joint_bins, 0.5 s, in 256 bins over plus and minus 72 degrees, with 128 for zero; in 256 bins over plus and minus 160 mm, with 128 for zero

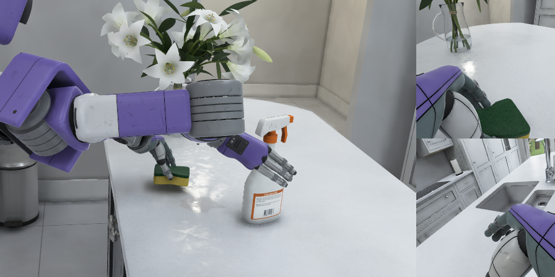R joints -26 110 33 124 -142 97 4, 480 -458 187, 75 -28 -60, -35 -93 -1, 88, tips 15 -5 124, 21 98 126, 4 98 125, -12 99 121. L joints 91 4 -88 89 19 -87 127, 555 -126 54, 32 -37 -87, -84 -53 -8, 45, tips 15 -15 125, 21 -75 126, 4 -76 125, -13 -79 121. Torso joints 470. Camera -601 -916 660, 81 48 -34, 53 -85 8

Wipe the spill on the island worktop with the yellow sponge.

128 128 128 128 128 128 128 235 128 128 128 128 128 128 128 128 128 128 128 128 127 128 135 111 128 115 139 81 128 128 128 128 128 128 128 128 128 128 128 128 128
